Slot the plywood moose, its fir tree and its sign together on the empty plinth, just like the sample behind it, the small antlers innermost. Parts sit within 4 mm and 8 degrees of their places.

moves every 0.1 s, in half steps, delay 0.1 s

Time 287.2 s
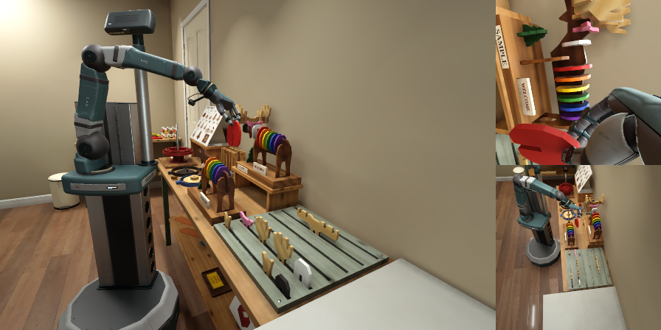C515 R486521494540579454574501567004t515536624i524555626m507556625e358465492

R500500500 B507500506
B514500511
B521500517
B528501523
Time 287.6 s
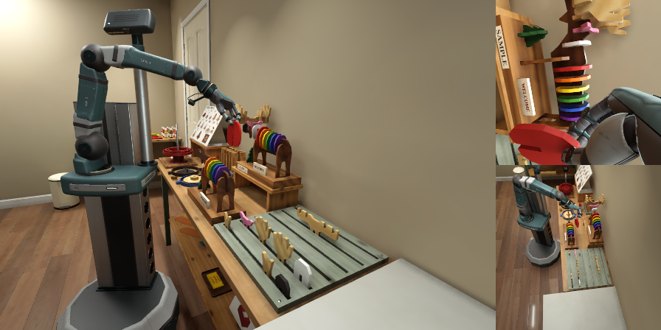C515 R487521494542579455573501569004t515536624i524555626m507556625e359465487

R500500500 B535501529
R500500500 B541501532
B546501536
B552502542
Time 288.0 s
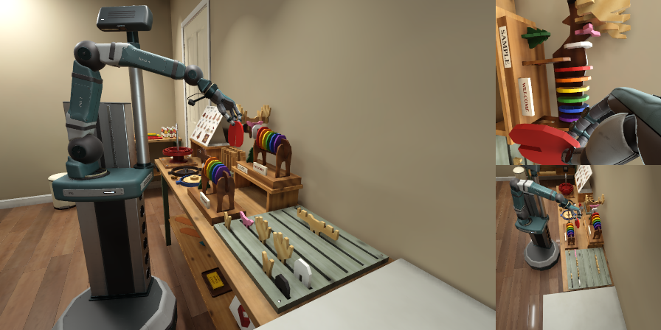C515 R489521491545579459566501575004t514536624i524555626m507556625e363465471

B557502546
R500500500 B561503548
B565503552
B567503553
